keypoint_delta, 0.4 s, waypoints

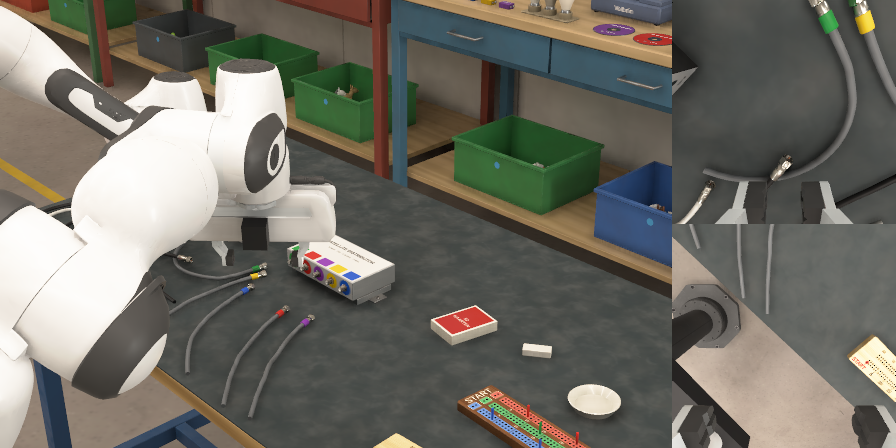R -121 699 1345, 0 99 11, 100 1 -7, 80. L -269 879 1835, 9 100 3, -1 3 -100, 19. Camera 968, -1 44 90, 100 3 0

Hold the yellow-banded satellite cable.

R500500500 L567503454529496514495499506
